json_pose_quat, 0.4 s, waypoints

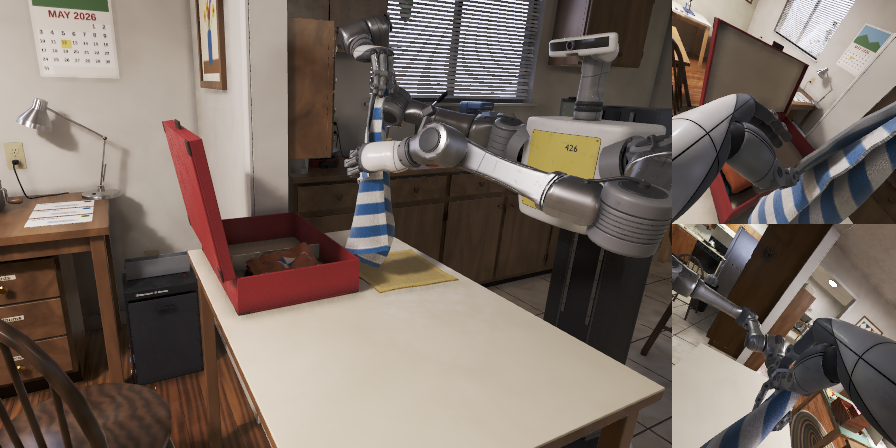R 569 -163 507, 2 42 -91, 3 91 42, 0, tips 18 45 135, 27 55 136, 2 52 136, -11 49 131. L 642 -90 342, -26 -87 -43, -96 29 0, 39, tips 14 -23 134, 25 -79 136, 7 -79 135, -11 -79 132. Base. Camera 1116 864 522, -36 -88 -30, -93 37 3
{"right": {"position": [0.569, -0.163, 0.507], "rotation": [0.004, 0.019, 0.976, 0.215], "gripper": 0.000, "thumb": [0.018, 0.045, 0.135], "index": [0.027, 0.055, 0.136], "middle": [0.002, 0.052, 0.136], "ring": [-0.011, 0.049, 0.131]}, "left": {"position": [0.642, -0.090, 0.342], "rotation": [0.431, 0.504, -0.678, 0.318], "gripper": 0.039, "thumb": [0.014, -0.023, 0.134], "index": [0.025, -0.079, 0.136], "middle": [0.007, -0.079, 0.135], "ring": [-0.011, -0.079, 0.132]}, "base": [0.000, 0.000, 0.000]}

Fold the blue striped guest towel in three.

{"right": {"position": [0.569, -0.163, 0.508], "thumb": [0.021, 0.080, 0.118], "index": [0.021, 0.036, 0.127], "middle": [0.005, 0.042, 0.130], "ring": [-0.011, 0.051, 0.132]}, "left": {"position": [0.633, -0.115, 0.329], "rotation": [0.431, 0.504, -0.677, 0.320]}}
